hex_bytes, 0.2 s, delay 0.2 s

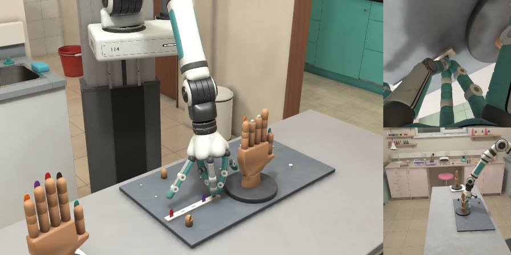R 61 637 993, 15 97 -19, 61 -24 -75, 0, tips 0 -5 147, 111 -36 131, 5 6 150, -6 7 149, -111 -36 131. Base. Camera 685, 0 43 90, 100 -1 0

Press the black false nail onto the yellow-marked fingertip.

8038057F6800800800CC980079E8847CA81182D83083F8607D2839862823807821800800800
